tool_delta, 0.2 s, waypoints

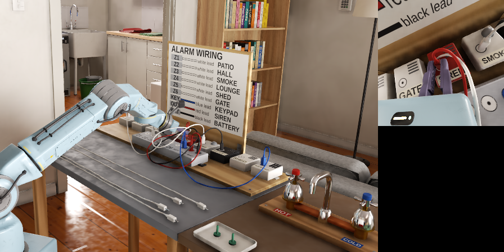R 5 493 1626, 77 48 42, 48 0 -88, 11. Base. Camera 1344, 1 28 96, 100 -4 0

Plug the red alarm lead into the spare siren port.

R485500509500499499489 B500500500
